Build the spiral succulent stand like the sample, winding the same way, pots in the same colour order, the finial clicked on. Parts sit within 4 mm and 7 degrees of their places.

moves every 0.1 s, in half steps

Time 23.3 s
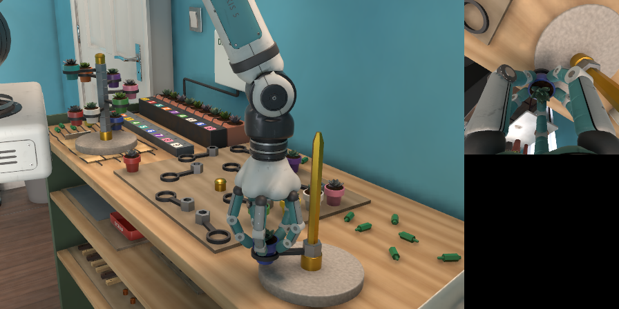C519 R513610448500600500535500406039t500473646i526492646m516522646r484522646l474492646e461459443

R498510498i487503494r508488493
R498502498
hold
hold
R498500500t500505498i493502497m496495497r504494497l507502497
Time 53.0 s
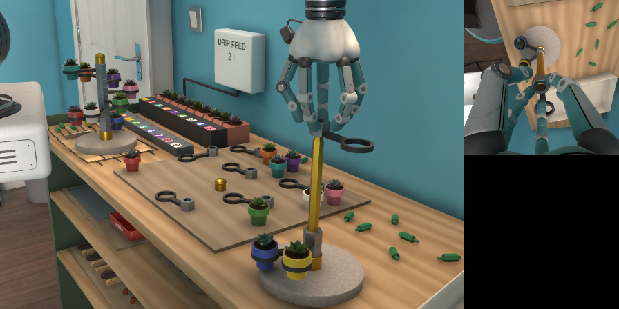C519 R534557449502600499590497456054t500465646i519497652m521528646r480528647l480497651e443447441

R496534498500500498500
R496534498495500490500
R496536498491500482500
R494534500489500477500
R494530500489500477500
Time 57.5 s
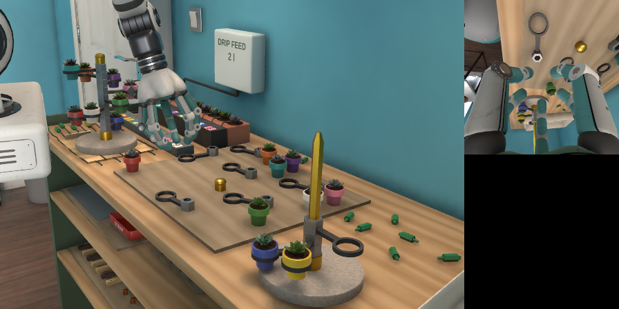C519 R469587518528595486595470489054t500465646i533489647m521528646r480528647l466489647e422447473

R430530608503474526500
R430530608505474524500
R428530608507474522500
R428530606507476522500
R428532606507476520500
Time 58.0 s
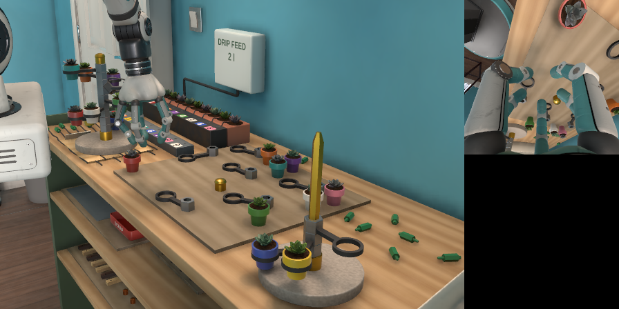C519 R447597551509599495599492514054t500465646i533489647m521528646r480528647l466489647e421456489

R432532604509480516500
R439530594507484514500
R452526571507488510500
R468524544504494506500
R483516521
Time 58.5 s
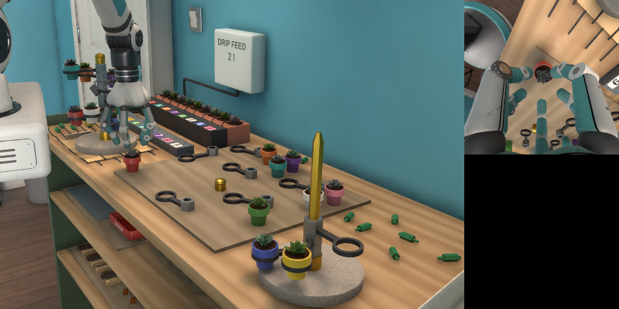C519 R434604571500600499597500525054t500465646i533489647m521528646r480528647l466489647e418467502

R494506508
R498500500
hold
hold
R500514498
R500532496
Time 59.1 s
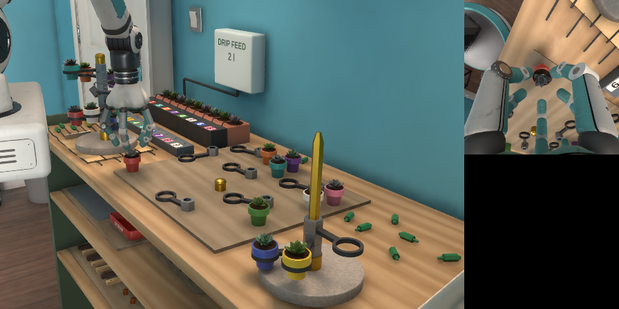C519 R434606572500600500597500525054t500465646i533489647m521528646r480528647l466489647e418469504

R500540496
R500538498
R500530498
R500520498
R498510496
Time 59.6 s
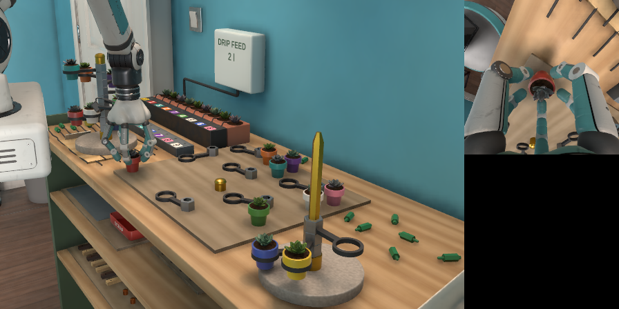C519 R434616572500600499597500525054t500465646i533489647m521528646r480528647l466489647e419474508

hold
hold
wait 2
Ri497501500m499499501r501498500l502500500
Rt500504501i494502500m497496501r503495500l506502500
Rt500508501m495494500r505493500l509503500
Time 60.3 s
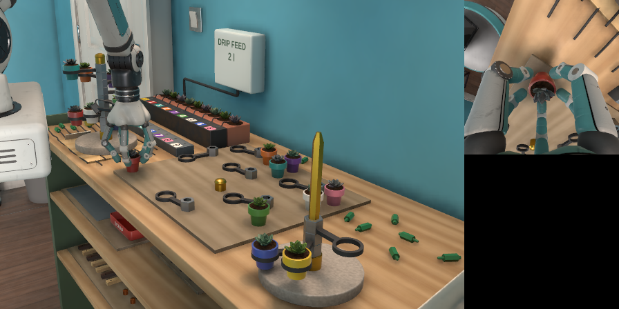C519 R434616572500600500597500525053t500465646i532490647m521528647r480528647l467489647e419475508

Rt500510500i494502499r503496500l505502500
Rt500505500i494502500m496495500r503495500l506502500
R500498498t500502498i496501498m497496498r502497498l504501498
Rt500506497i492502496m494492496r506492496l509503496
Rt500510495i487504493m492488493r509488493l513504493
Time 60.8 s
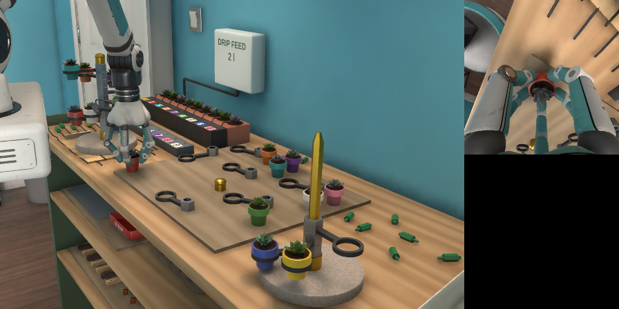C519 R434616572500600500597500525040t500472647i527491647m517523647r483523647l474491647e419475508

R500494498t500511495i486505493m491487493r510488493l514505493
R502478494502498500500i487504494
R507462488t500510496
R524448465500498500500
R543440441500496500500r509488494
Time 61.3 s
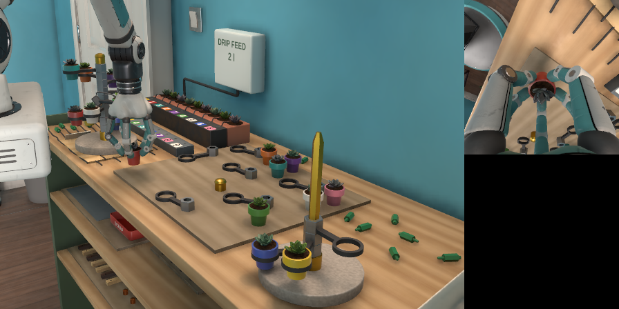C519 R437609568500600500597500526039t500473646i527491646m517523647r484522646l474492646e420469504

R558436423500492500500
R567436412498490500500
R571438408498492500500
R573442406500490500500
R573442404500488500500
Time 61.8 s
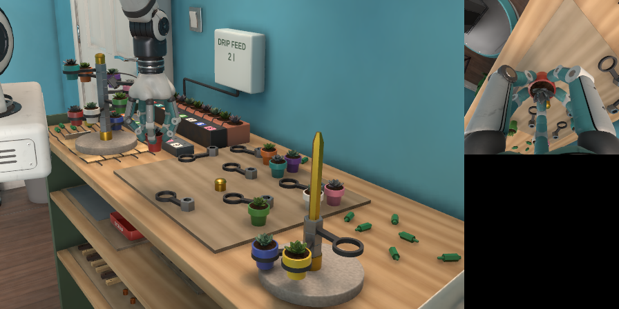C519 R455593545500600501594500534039t500473646i527491646m517523647r484522647l474492646e425453484

R573442404498488500500
R573442404498488498500
R575444404498488498500
R575444404498488500500
R575444404498486500500
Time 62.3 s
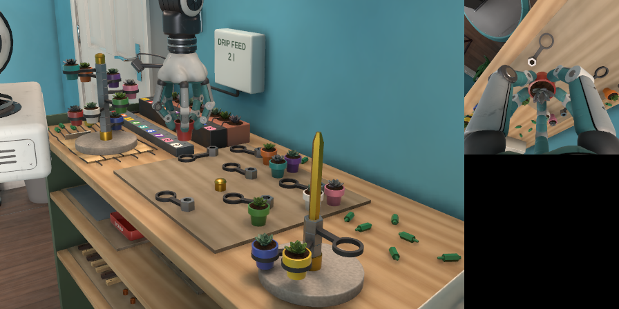C519 R475578519499600501590500544039t500473646i527491646m517523647r484522647l474492646e426444464

R577446402498486498500
R577448402498486498500
R577450402498486500500
R577452402498486500500
R577452402500486498500
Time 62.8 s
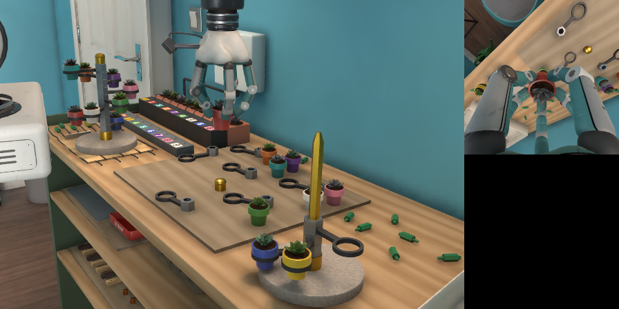C519 R496564493499600500583500556039t500473646i527491646m517523647r484522647l474492646e426441451

R576454400500486498500
R578454399498486498500
R580456399498486500500
R580458399498486500500
R578460397498486498500
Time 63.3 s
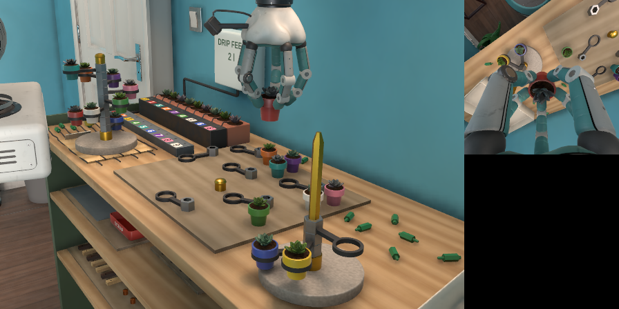C519 R517552466499600501575500566039t500473646i527491646m517523647r484522647l474492646e431442444

R578466397498488498500
R578476399498490498500
R573498406500490498500
R563524416500492500500i487505494m491488493
R550556433498492500500
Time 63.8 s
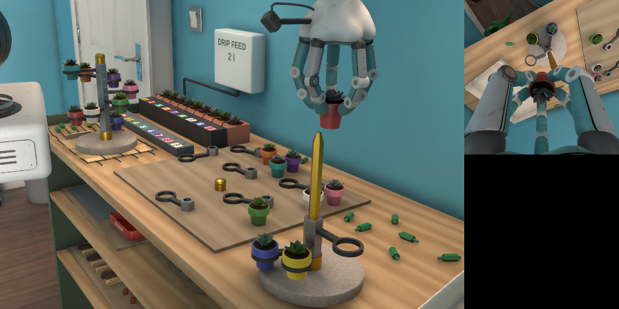C519 R538550440499600501568500574039t500473646i527492646m517523647r484522647l474492646e444447438

R537582450498492498500
R522606469500494498500
R511620483500496498500
R502618494
R498604500
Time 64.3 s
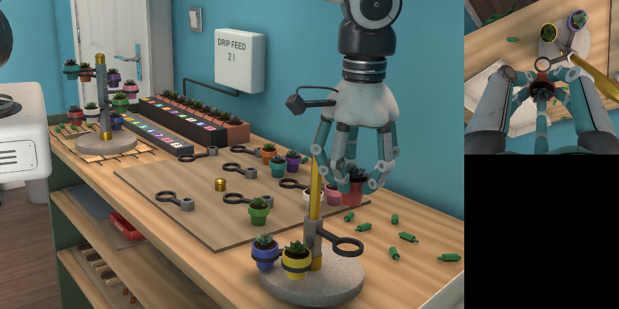C519 R544578432499600500564500577039t500473646i527492646m516523647r484522647l474492646e460458435

R496578502
R496550500
R496522500
hold
R498498500
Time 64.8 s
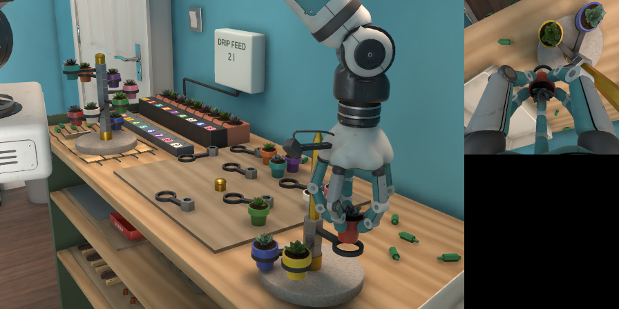C519 R544591432500600500564500577039t500473646i527492646m516523647r484522647l474492646e465463435

hold
R498500500
R500510500
R500522502502498498500
R500528502
R498530498
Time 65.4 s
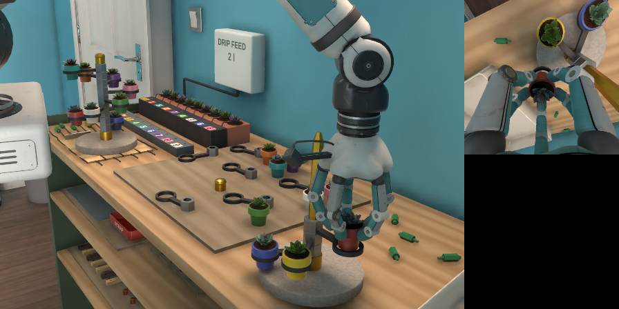C519 R545595433501600501563499577039t500473646i527492646m516523647r484522647l474492646e467465435

R498526498
R498518498
R498510500
hold
hold
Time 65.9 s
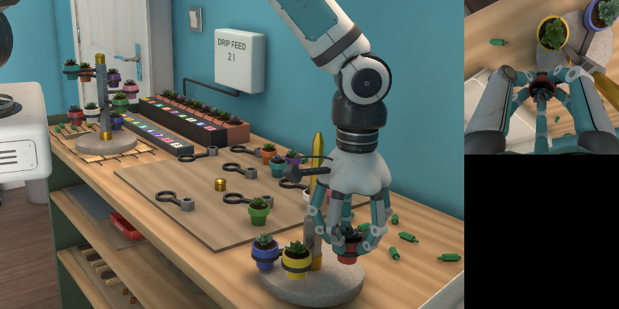C519 R545600433501600501563499577039t500473646i527492646m516523647r484522647l474492646e470468435

hold
Rt500509496i488505495l512505494
R498498498t500504498i494502498m496494497r505495497l506502497
R498500498t500499500i499500500m500500501r500500501l501500500
Ri501500500m500501500r499500500l499500500
Rr499500500
Rt500499499i501500499m500500499r500500499l499500499
